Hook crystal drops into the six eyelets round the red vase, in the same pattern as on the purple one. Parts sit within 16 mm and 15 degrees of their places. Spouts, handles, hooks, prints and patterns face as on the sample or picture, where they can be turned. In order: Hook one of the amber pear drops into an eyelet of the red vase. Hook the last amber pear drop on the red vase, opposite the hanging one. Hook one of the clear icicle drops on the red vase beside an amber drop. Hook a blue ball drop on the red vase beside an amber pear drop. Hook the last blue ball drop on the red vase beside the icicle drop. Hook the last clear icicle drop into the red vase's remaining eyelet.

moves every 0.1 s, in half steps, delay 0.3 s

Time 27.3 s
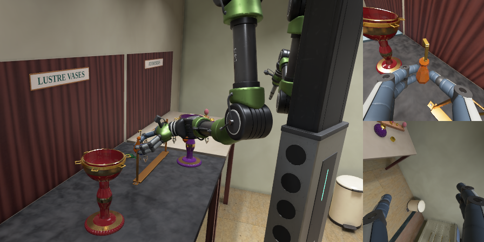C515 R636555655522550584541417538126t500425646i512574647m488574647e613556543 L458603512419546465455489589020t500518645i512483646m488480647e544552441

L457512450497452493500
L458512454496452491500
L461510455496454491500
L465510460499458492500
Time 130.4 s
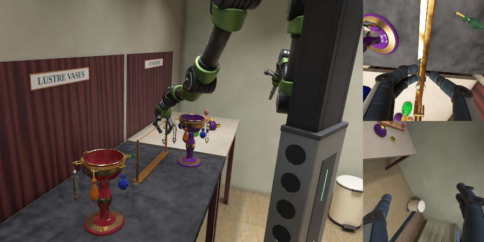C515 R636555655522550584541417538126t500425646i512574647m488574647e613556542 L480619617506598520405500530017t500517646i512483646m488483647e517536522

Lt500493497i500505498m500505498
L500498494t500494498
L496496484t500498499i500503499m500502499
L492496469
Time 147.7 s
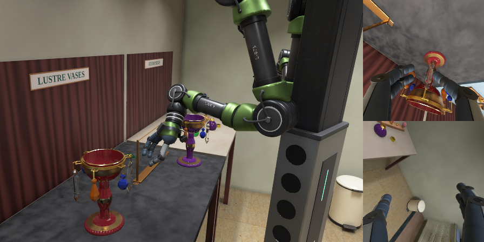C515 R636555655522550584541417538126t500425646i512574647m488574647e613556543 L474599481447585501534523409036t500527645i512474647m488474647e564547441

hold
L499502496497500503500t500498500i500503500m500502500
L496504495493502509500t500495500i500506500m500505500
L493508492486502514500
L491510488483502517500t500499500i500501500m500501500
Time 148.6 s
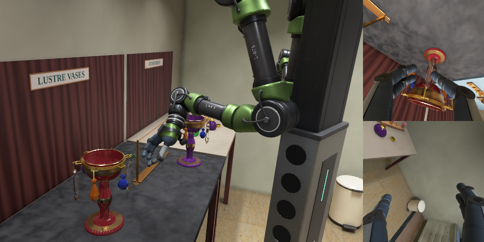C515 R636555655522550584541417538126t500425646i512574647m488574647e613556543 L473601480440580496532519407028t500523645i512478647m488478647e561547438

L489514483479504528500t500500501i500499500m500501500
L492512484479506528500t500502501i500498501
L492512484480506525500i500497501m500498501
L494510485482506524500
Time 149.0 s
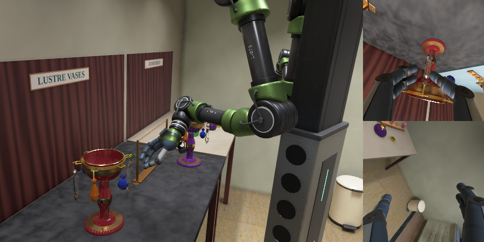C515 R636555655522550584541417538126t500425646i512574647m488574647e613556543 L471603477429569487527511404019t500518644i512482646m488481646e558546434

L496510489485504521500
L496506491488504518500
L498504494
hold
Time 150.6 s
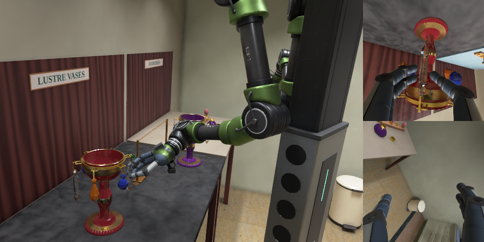C515 R636555655522550584541417538126t500425646i512574647m488574647e613556543 L460610472416551480523500403024t500521645i512480647m488480646e556549440

Lt500495500i500505500m500505500
Lt500498499i500502499m500501499
Lt500495498i500504498m500504499
Lt500492497i500506498m500506498
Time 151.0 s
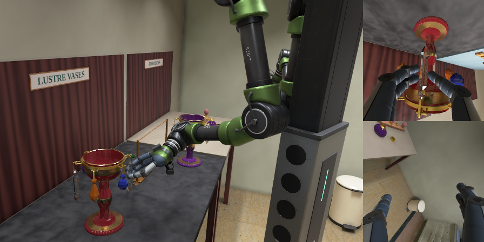C515 R636555655522550584541417538126t500425646i512574647m488574647e613556543 L460610471416550480522500403014t500516646i512485647m488485647e556549441

Lt500492497i500506498
Li500506498m500506498
L499498498i500507498m500507498
L499496498501502502500
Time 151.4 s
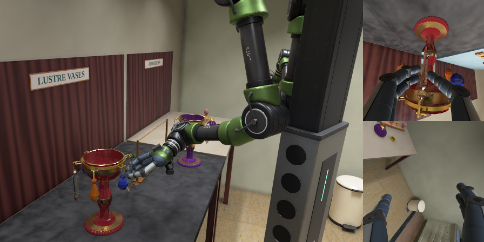C515 R636555655522550584541417538126t500425646i512574647m488574647e613556543 L460610471416551480522500403011t500514645i512486646m488486646e556549441

L501494497501510502500
L500496496501520502500
L500498494503528501500
L501500491503532501500
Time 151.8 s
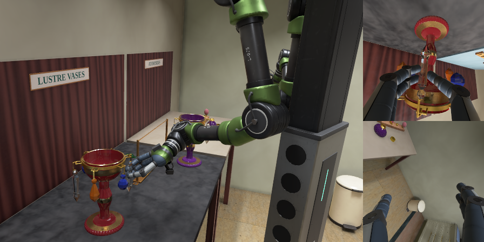C515 R636555655522550584541417538126t500425646i512574647m488574647e613556543 L459610471415550482521500402011t500514645i512487647m488486647e557549440

L501500491503532501500
L500500494501528502500
L500502496501520502500
L499502498
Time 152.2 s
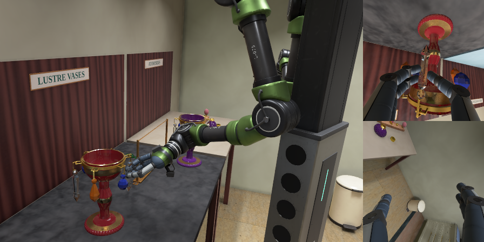C515 R636555655522549584541417538126t500425646i512574647m488574647e613556543 L459610471413550497504501400011t500514645i512487647m488486647e565545438

hold
hold
hold
L499500498501506497500
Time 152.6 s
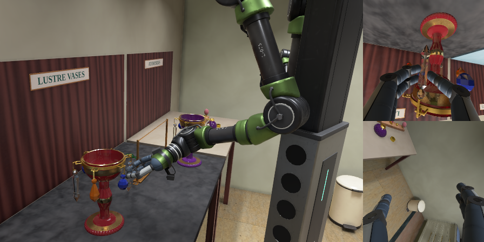C515 R636555655522550584541417538126t500425646i512574647m488574647e613556543 L459610471413549505495501400011t500514645i512487647m488486647e569544438

L499500498503510497500t500495498i500505498m500505498
L501500497503510497500t500498499i500502499m500502499
Lt500501500i500499500m500499500
Lt500502500i500498500m500498500
Lt500501500i500499500m500499500
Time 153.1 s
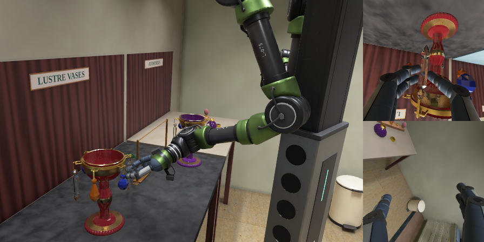C515 R636555655522550584541417538126t500425646i512574647m488574647e613556543 L459610471414550509492503400011t500514645i512487647m488486647e572543440

L502498499t500501500i500498500m500498500
L507496497t500506500i500492500m500494500
L516492496t500511501i500489500m500490500
L526486494
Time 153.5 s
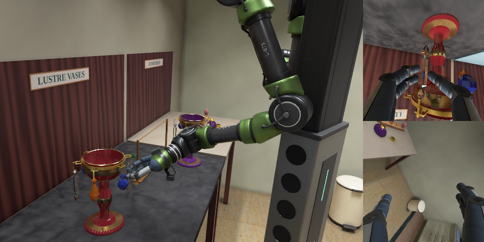C515 R636555655522550584541417538126t500425646i512574647m488574647e613556543 L459610471414550510490503401015t500516645i512485647m488484647e573543440

L534482493499502498500
L542482492499504498500
L543484490497508499500
L545486489497510497500
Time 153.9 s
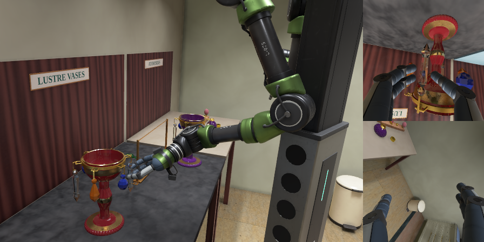C515 R636555655522550584541417538126t500425646i512574647m488574647e613556543 L462609470414551510490503401034t500526646i512475647m488475647e574540436

L544486487497510497500
L542488488499510496500
L536490488499510496500
L528492489499508496500
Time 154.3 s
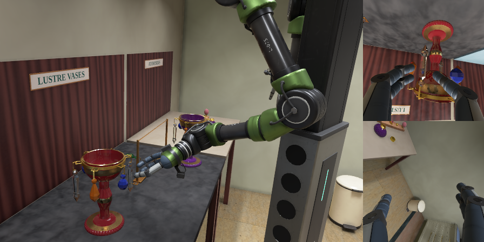C515 R636555655522549584541417538126t500425646i512574647m488574647e613556543 L470606469416552513486502401036t500527646i512474647m488474647e576535427

L517494493499506498500
hold
hold
hold
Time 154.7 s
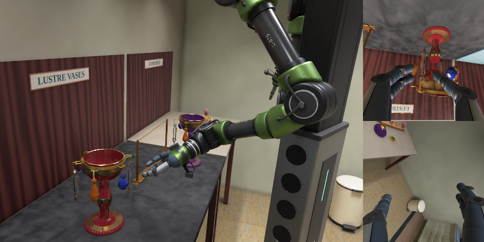C515 R636555655522549584541417538126t500425646i512574647m488574647e613556543 L476604467418554517480501402036t500527646i512474647m488474647e577531420

hold
hold
hold
hold
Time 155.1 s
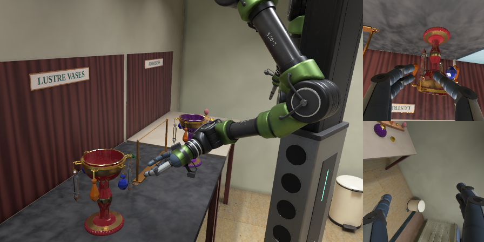C515 R636555655522550584541417538126t500425646i512574647m488574647e613556543 L476604467418554518479501402036t500527646i512474647m488474647e577530420

hold
hold
L500500500
hold
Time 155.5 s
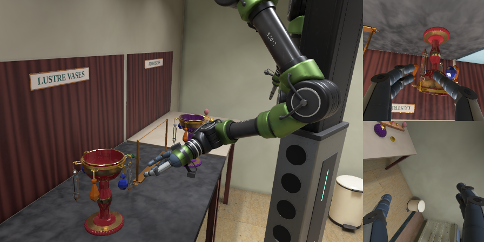C515 R636555655522549584541417538126t500425646i512574647m488574647e613556543 L476604467418554518479501402036t500527646i512474647m488474647e577530420

hold
hold
hold
hold
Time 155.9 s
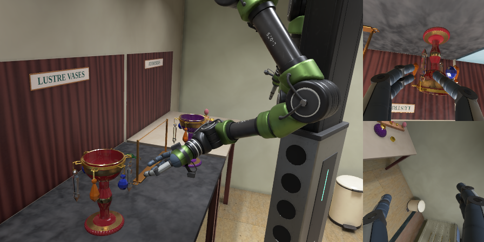C515 R636555655522550584541417538126t500425646i512574647m488574647e613556543 L476604467418554518479501402036t500527646i512474647m488474647e577531420

hold
hold
hold
hold
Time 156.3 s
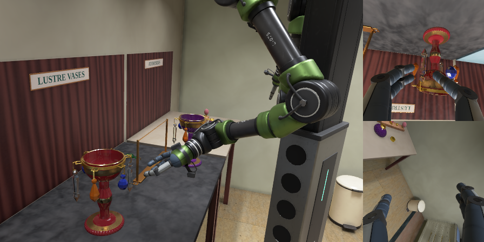C515 R636555655522550584541417538126t500425646i512574647m488574647e613556543 L476604467418554518479501402036t500527646i512474647m488474647e577531420

hold
hold
hold
hold
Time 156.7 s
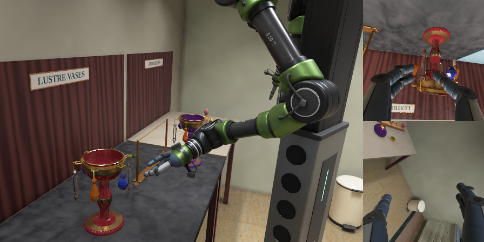C515 R636555655522550584541417538126t500425646i512574647m488574647e613556543 L476604467418554518479501402036t500527646i512474647m488474647e577531420

done
